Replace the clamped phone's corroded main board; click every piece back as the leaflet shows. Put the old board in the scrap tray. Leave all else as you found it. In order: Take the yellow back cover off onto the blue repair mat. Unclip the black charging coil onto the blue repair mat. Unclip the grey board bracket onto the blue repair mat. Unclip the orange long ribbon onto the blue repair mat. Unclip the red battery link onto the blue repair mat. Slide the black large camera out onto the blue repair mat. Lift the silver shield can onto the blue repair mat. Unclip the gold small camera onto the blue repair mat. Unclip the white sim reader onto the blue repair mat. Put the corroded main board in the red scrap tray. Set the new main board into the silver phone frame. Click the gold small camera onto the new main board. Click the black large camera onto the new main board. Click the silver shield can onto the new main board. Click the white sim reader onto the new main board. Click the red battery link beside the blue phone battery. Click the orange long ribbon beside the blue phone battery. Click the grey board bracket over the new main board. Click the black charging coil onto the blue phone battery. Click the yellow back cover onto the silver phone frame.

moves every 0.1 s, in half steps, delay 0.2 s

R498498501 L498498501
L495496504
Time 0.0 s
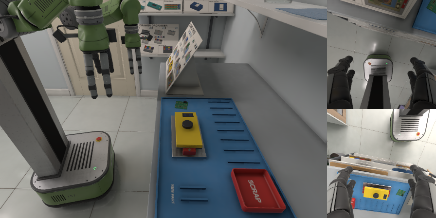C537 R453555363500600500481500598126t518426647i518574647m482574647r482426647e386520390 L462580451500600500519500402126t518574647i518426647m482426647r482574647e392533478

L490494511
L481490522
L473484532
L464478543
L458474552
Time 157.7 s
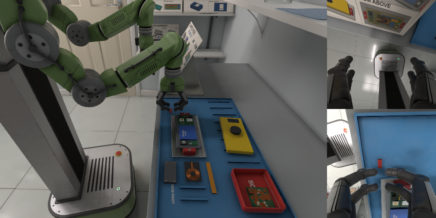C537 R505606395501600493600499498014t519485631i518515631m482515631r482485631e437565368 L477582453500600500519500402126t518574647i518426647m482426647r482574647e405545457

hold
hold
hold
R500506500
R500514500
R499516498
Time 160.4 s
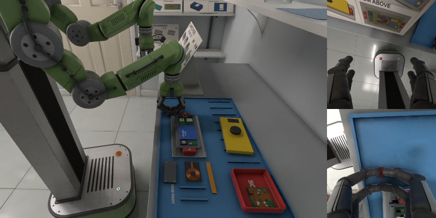C537 R504612398500600494600500497004t519490631i518510631m482506629r482494629e437566369 L477582453500600500519500402126t518574647i518426647m482426647r482574647e405545458

hold
R499496498
R497492499
R497488499
R497484499
R500478496
R502474490498500501500
R509466472496500500500
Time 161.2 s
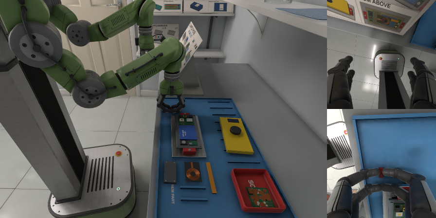C537 R504610397500600494600500497004t519490631i518510631m482506629r482494629e437566369 L477582453500600500519500402126t518574647i518426647m482426647r482574647e405545458

R513464452491500500500
R518466433489500500500
R522470418487500501500
R525478410487500501500
R525486414487500499500
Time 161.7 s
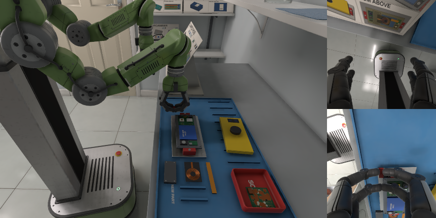C537 R508602386500599488600500497004t519490631i518510631m482506629r482494629e439563368 L477582453500600500519500402126t518574647i518426647m482426647r482574647e405545458

R521492425487498499500
R517498440489498500500
R510504460493500499500
R505506478495500498500
R502504490
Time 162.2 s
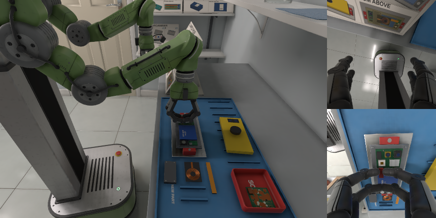C537 R513599367499598479600500498004t519490631i518510631m482506629r482494629e441561365 L477582453500600500519500402126t518574647i518426647m482426647r482574647e405545458

hold
hold
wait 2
R497506499
R497512497500498500500
R497512497
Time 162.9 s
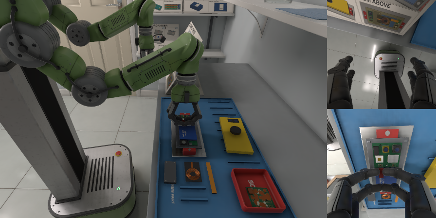C537 R514600365500597477600499498004t519490631i518510631m482506629r482494629e442562365 L477582453500600500519500402126t518574647i518426647m482426647r482574647e405545458

R499508498
R497510499
R497512499
R498512501
R497514499
